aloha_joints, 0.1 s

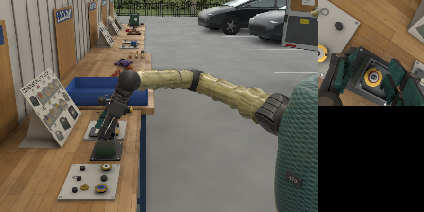R joints -42 90 -126 120 73 85 37, 629 -586 126, 42 -20 -89, -17 -98 14, 55. Torso joints 546. Base. Camera 961 608 660, -41 -85 -33, -90 43 2
[-0.738, 1.575, -2.194, 2.089, 1.275, 1.477, 0.649, 0.50, 0.546, 0.000, 0.000, 0.000]

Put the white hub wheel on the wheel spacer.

[-0.749, 1.674, -2.207, 2.098, 1.326, 1.489, 0.425, 0.53, 0.546, 0.000, 0.000, 0.000]
